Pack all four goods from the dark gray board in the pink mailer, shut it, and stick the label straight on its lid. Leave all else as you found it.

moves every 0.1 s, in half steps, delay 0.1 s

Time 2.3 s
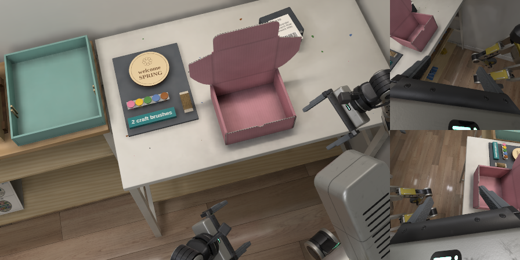C564 R559802398433573484452475584110e626827417 L503814336554563555546532417110e466830255

R483470498529494492500e502428514
R485472504529498492500e506426510
R489472508529500492500e511424505
R492472512529500492500e516422499
R495470515529502492500e518424496
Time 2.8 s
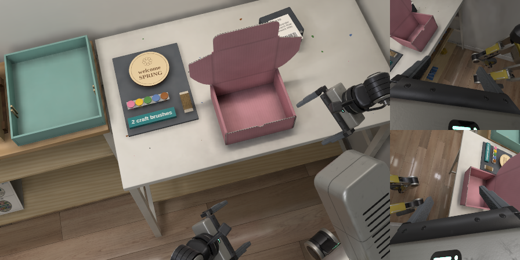C564 R555795399440580503447457573110e628806419 L503814336554563555546532417110e466830255

R499472520527506491500e521432493
R505472522524508492500e521436488
R508472524523508494500e525442486
R510474525520508496500e528452485
R511476523518508496500e526456484
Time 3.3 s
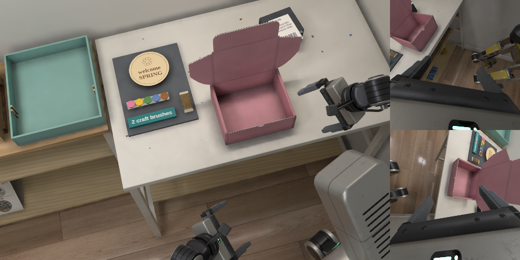C564 R556787405446581525448445566110e635789416 L503814336554563555546532417110e466830255

R513476522515508496500e524460483
R513478520513506497500e521468484
R511482519510506498500e518476487
R510486516510506498500e514482489
R508490511507504499500e511486492
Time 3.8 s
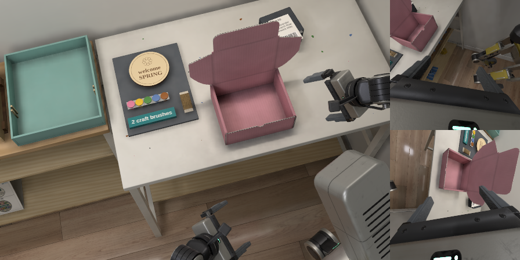C564 R559782410451579537450439562110e640781412 L503814336554563555546532417110e466830255

R504494504
hold
R500500500500502500500
hold
R500500500
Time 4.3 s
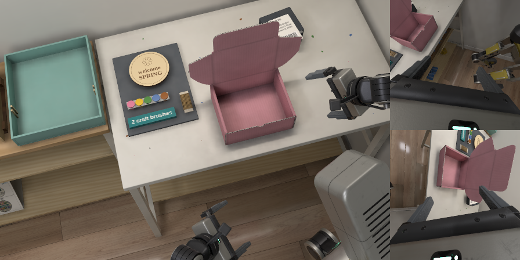C564 R560781411451578539451439562110e640780411 L503814336554563555546532417110e466830255

hold
R500492500e503492499 L500492500e500492500
R500476500e503476499 L500476500e500478500
R500462500e500462500 L500462500e500464500
R500458500e500458500 L500458500e500458500
R500464500e502462501 L500464500e501462498
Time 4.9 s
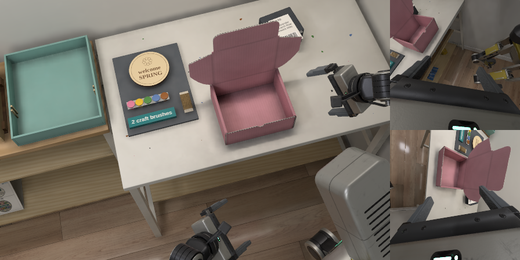C564 R560775411451578539451439562110e641773411 L503808336554563555546532418110e466823255

R500476500e502476501 L500476500e501474498
hold
hold
hold
hold
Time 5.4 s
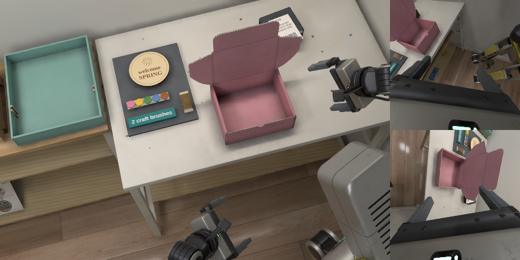C564 R560771411451578539451439562110e641770411 L503804336554563555546532417110e466819255

hold
B501500502
B502500511
B505500524
R498500499 B508500537
L498500499 B511500548
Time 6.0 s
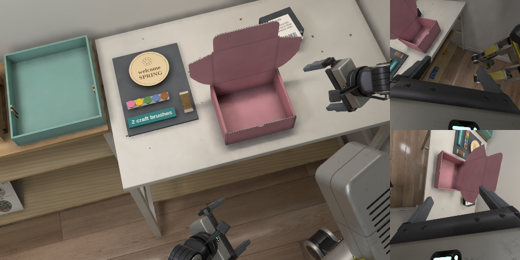C564 R554771411449578537448438560110e632770416 L500803333552563558550532420110e468819249

R497500501 B512501557
R498500499500498500500 B514501565
B515501571
B516501575
B516501576
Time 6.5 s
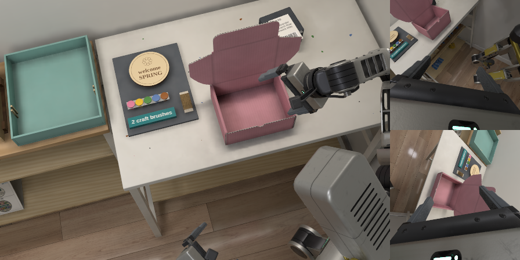C564 R523771405442578523435439545110e596770429 L489803317536563568568532434110e479819226

R498500499 B516501574
B515501570
B514501564
B512501556
R502498501 B510501546
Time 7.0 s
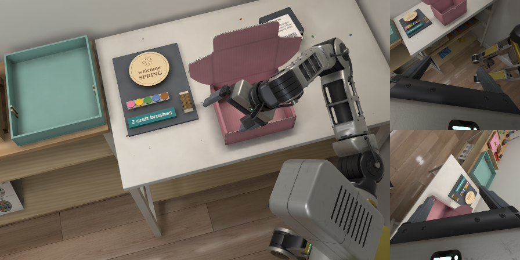C564 R492771390438578507426439527110e557770433 L482803297517563576583532454110e496819207

B507500534
B505500521
B503500509
R501500503500502500500 L499500502 B509500501
B521500499
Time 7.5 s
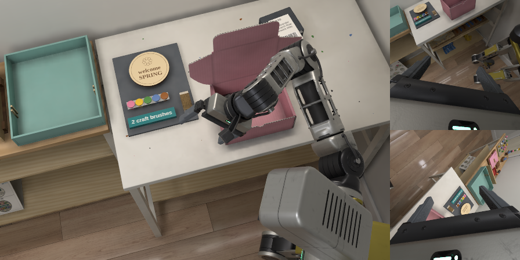C564 R482771384438578502424439520110e545770433 L481803290510563577587532462110e500819203

R496502503500500500500 B529500500
R496504500 B524500500
L503500499 B511500499
B502500494
B501500485
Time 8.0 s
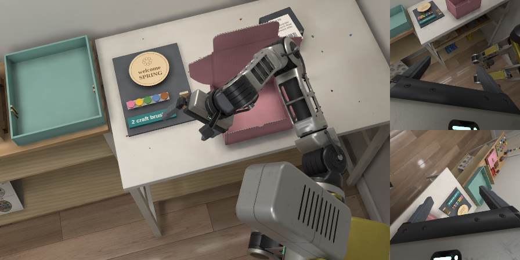C564 R472771387438578502424439520110e538770436 L471804293511563577586532461110e490819206

B504500475
B507500466
R501500503 L499500502 B509499458
B511499450
B513499442
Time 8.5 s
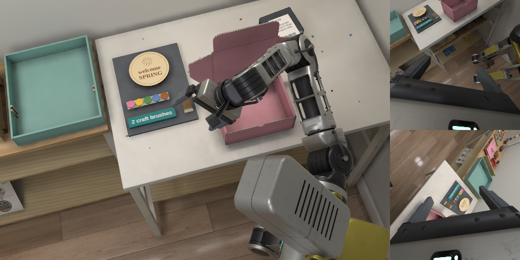C564 R480771400438578511428438531110e551770439 L465804307521563575580532450110e472819218

B514500436
B515499431
B516499426
R502500501 L501500503 B516499422
B517499420
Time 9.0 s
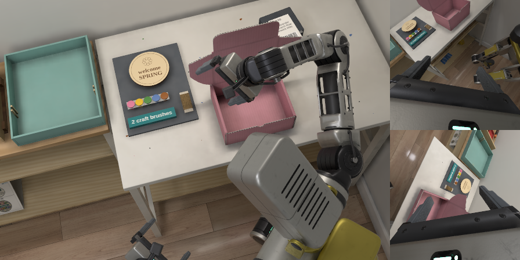C564 R496771419443578525437438547110e577770440 L459804332538563567566532432110e442820248

B517499419
B517498419
B517498420
B517499423
B516499426
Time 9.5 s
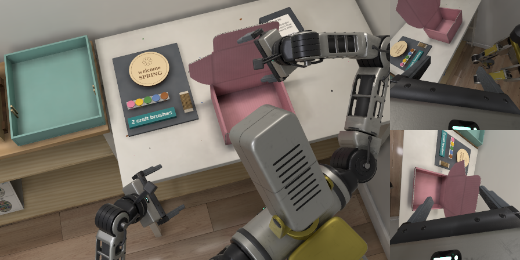C564 R523771437453578541454438564110e606770433 L462804366557563552542532415110e419820291

B515499430
B513499435
B512500442
B511500449
L498500499 B509500457
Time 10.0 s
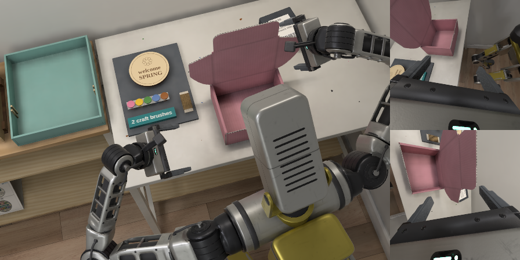C564 R547771445465578552471438573110e625770421 L470804391568563537520532408110e411820327

B507499465
R498500499 B506500474
B504500484
L498500499 B501500493
R498500499
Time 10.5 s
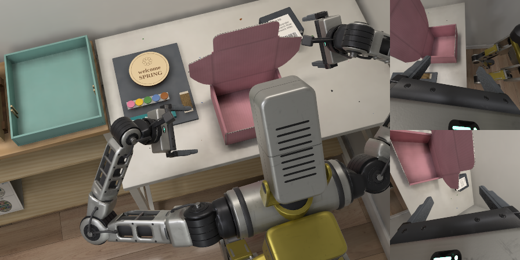C564 R557771447470578555479438576110e632770416 L475804401572563530511532406110e410820340

hold
hold
hold
hold
L491508509497500501500
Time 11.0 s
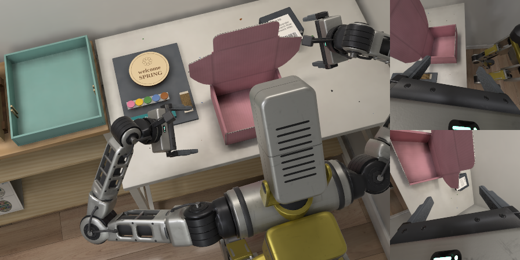C564 R557771447470578555479438576110e632770416 L475804401571563530511532406110e410819340

L479520519495498502488
L462538535491496504500
L447552547487494504488
L437562558484492505500
L433568563483492507490
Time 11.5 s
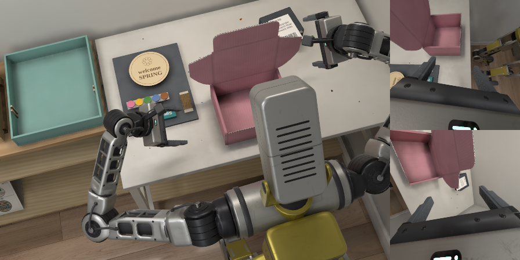C564 R557771447470578555479438576110e632770416 L462816413568569525514521403078e411822342

L430568564483492507500
L429568565482492509490
L430568564482492509500
L432568564485492508490
L434564561485492508500
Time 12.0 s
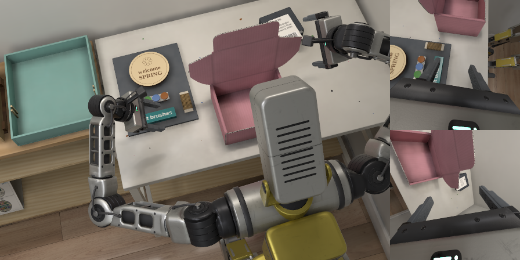C564 R557771447470578555479438576110e632770416 L444835430562577517520506402058e415824354

L441558556485492508500
L457542541490494506500
L472526524496496504500e502484519
L486510511498498504500e496484504
L494502504499498502497
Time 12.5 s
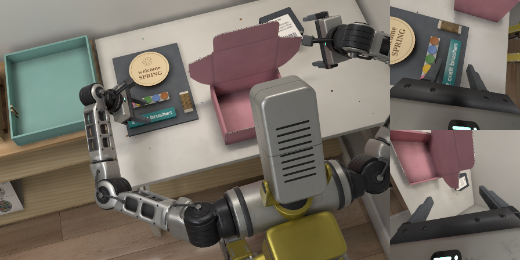C564 R557771447470578555479438576110e632770416 L435843437558580514523500403058e417821362

L499500502500498500497
hold
hold
hold
L504506502
L508514502
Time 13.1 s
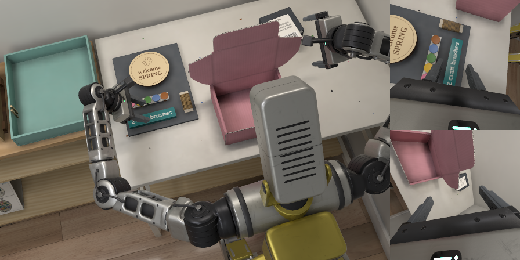C564 R557771447470578555479438576110e632770416 L435844438558580514524500403055e417821362

L516530504
L522542504
L524546505
L520542505
L513532504
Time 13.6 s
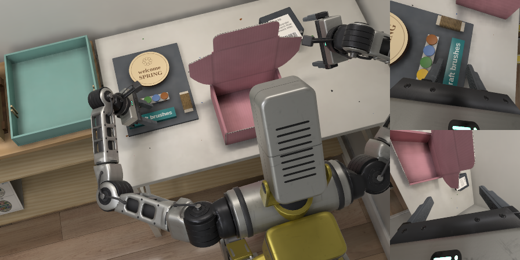C564 R557771447470578555479438576110e632770416 L441854439558580514524500403055e419826361

L510520503
L506510501
hold
hold
L500500500500500500460
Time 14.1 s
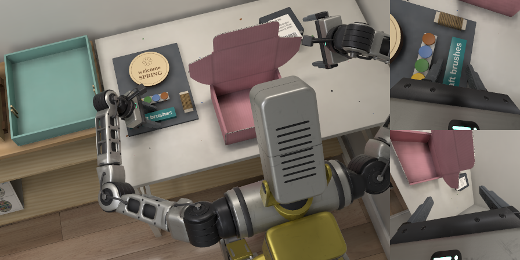C564 R557771447470578555479438576110e632770416 L442857439558580514524500403055e419827361

L500500500500500500460
L500500500500500500460
L500500500500500500490
L500500500500500500490
L500500500500500500490
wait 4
L500490500
L503476499
L518458500
